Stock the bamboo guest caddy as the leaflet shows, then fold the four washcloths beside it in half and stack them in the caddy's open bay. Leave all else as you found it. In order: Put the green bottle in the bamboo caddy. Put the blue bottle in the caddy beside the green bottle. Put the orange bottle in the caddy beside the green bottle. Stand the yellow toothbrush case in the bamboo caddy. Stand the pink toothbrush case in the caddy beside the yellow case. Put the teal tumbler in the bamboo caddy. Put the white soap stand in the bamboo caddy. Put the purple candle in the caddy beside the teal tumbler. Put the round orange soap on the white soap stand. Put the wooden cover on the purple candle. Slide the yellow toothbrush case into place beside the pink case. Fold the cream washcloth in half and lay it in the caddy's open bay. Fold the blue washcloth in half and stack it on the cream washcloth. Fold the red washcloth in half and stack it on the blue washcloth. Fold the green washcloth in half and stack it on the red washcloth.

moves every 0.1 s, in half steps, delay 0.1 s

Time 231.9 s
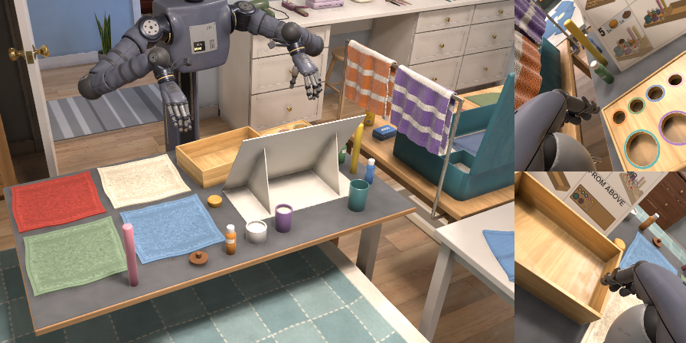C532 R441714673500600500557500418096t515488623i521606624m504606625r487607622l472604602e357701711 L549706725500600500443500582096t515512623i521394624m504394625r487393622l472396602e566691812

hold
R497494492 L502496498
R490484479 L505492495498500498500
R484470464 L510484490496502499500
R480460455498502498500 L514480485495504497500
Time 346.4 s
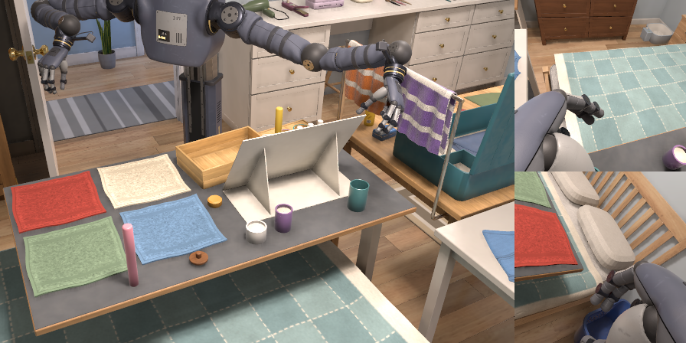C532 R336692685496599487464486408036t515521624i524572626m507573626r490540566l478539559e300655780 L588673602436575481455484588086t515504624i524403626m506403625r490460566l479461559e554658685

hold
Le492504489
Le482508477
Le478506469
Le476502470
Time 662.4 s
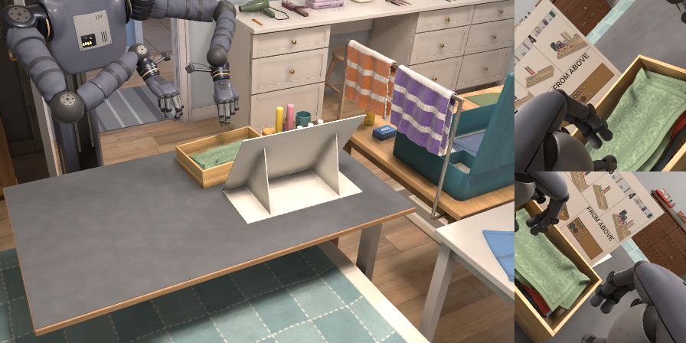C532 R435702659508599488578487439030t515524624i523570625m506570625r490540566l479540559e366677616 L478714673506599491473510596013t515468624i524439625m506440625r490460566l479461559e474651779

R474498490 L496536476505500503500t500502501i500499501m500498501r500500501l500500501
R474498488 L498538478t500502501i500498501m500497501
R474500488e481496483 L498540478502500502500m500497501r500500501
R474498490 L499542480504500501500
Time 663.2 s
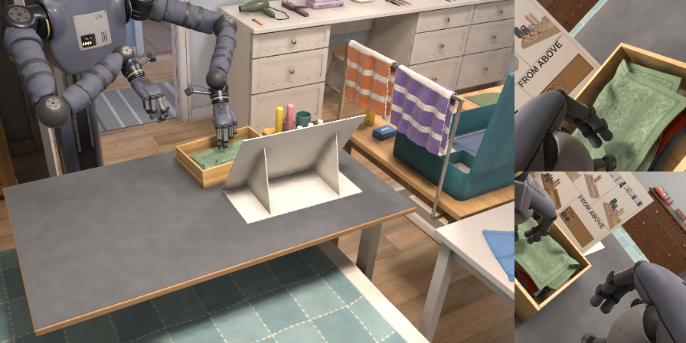C532 R424701655508599488578487439030t515524624i523570625m506570625r490540566l479540559e358677610 L477731663503600496472504596014t515468624i523439626m506438625r490460566l479461560e475661766

R489498498 L500518500
hold
hold
hold
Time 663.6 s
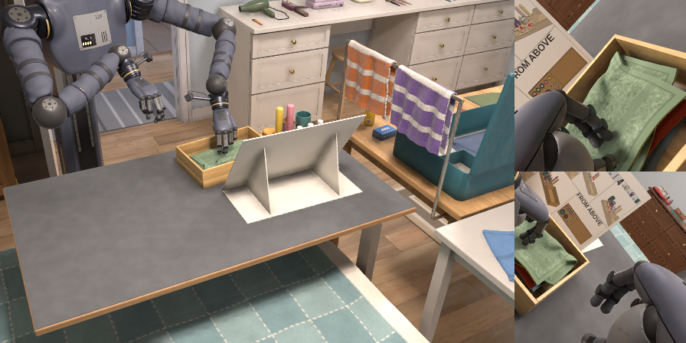C532 R422701654508599488578487439030t515524624i523570625m506570625r490540566l479540559e356677609 L477735663503600496472505596014t515467624i523439626m506438625r490460566l479461560e475663765

R500500500
hold
L500500498
L497502496
L497502494
L497500494
L495500495
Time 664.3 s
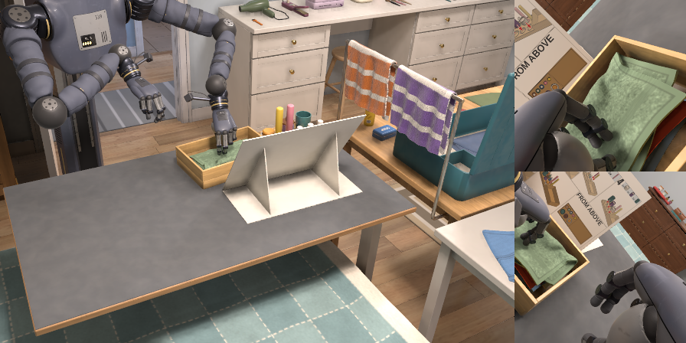C532 R422701654508599488578487439030t515524624i523570625m506570625r490540566l479540559e356677609 L477735663503600496472505596014t515468624i523439626m506439625r490460566l479461560e475663764

L495500495
L495502497
L497502496i501500499
Lt499500500
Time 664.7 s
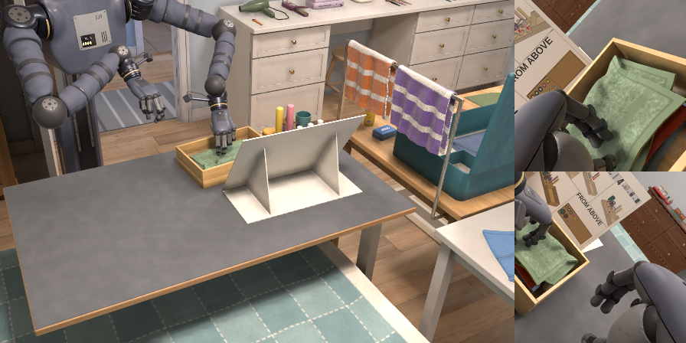C532 R422701654508599488578487439030t515524624i523570625m506570625r490540566l479540559e356677609 L476735662503600496472505596014t515468624i523439626m506439625r490460566l479461560e475664764

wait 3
Li499499501
hold
hold
L500502498t501500500
L498504498
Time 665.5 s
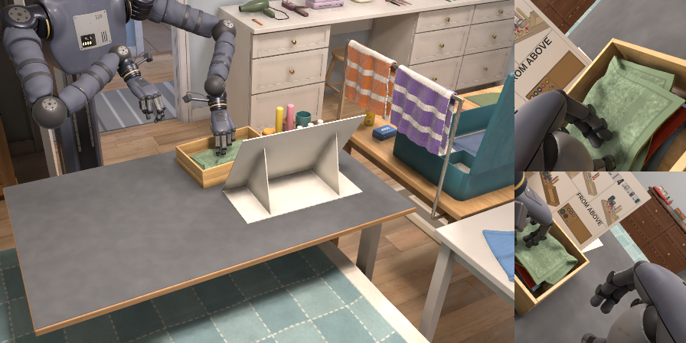C532 R422701654508599488578487439030t515524624i523570625m506570625r490540566l479540559e356677609 L476735661503600496472505596014t515468624i523438625m506439625r490460566l479461560e475664763

L498506498
L497504496
L497504496i501500500
L495502495
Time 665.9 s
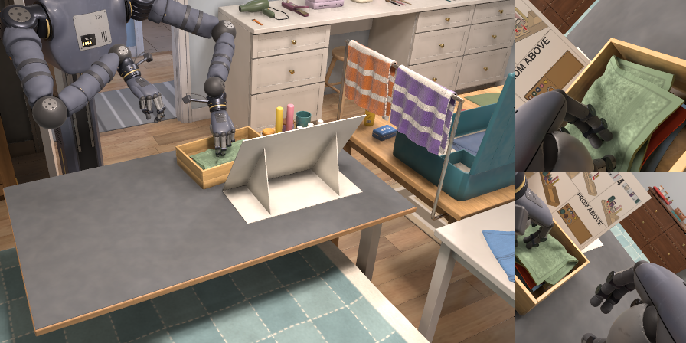C532 R422701654508599488578487439030t515524624i523570625m506570625r490540566l479540559e356677609 L475736661503600496472505596014t515468624i523439625m506439625r490460566l479461560e474665763

L495502495
L495502495
L495502495
L495500495
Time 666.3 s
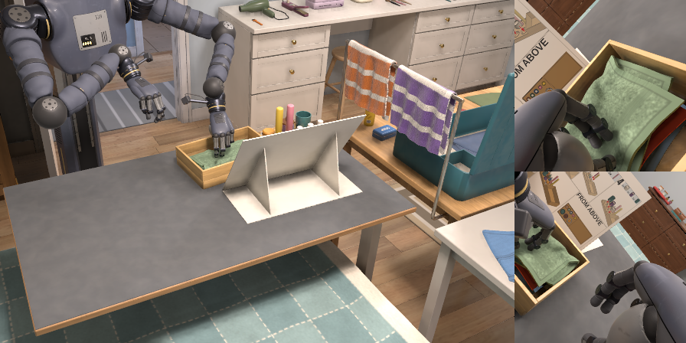C532 R422701654508599488578487439030t515524624i523570625m506570625r490540566l479540559e356677609 L474736660503600496472505596014t515468624i524439625m506439625r490460566l479461560e474665762

hold
L498502498
hold
Lt501500501
Lm501499501
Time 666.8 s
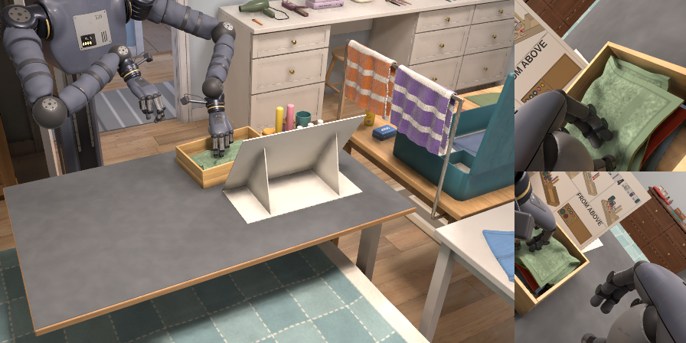C532 R422701654508599488578487439030t515524624i523570625m506570625r490540566l479540559e356677609 L474736659503600496472505596014t515468625i524439625m506439625r490460566l479461560e474666761

L500500502
L503500506i499499500
L503502508m500499500
L503502508t500500499
L503502508
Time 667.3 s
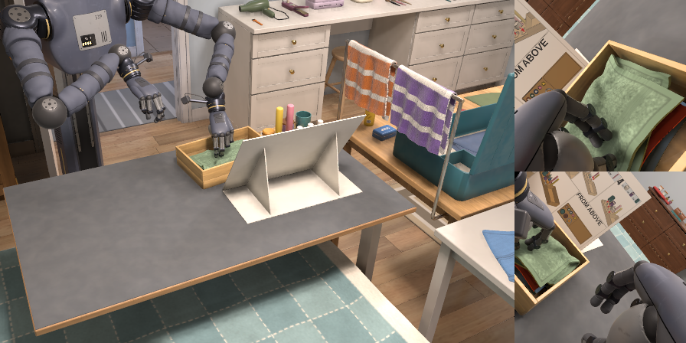C532 R422701654508599488578487439030t515524624i523570625m506570625r490540566l479540559e356677609 L474736660503600496472505596014t516467625i523438625m507438626r490460566l479461560e474665762

L503502508t499501499
L504502510t499502500i500501500m499500500
L504500510
L503500508t499502501m499501500
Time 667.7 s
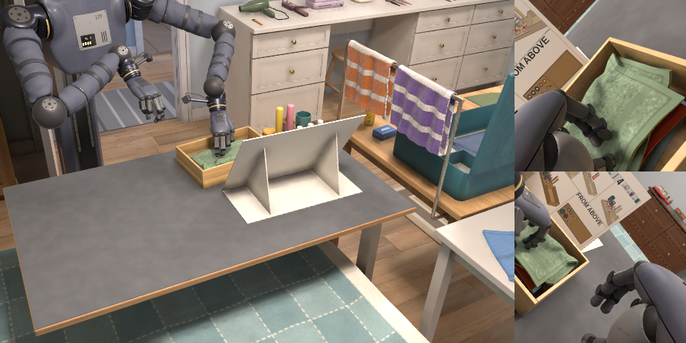C532 R422701654508599488578487439030t515524624i523570625m506570625r490540566l479540559e356677609 L475736662503600496472505596014t515467624i523438625m506437626r490460566l479461560e474665764

L503502508t499502501i501501500
Lt499502501
hold
Lt500502500i500501500m500501499
hold
R502500498t500503500i500497500m500497500 L500500500t500506500i500497500m500497499
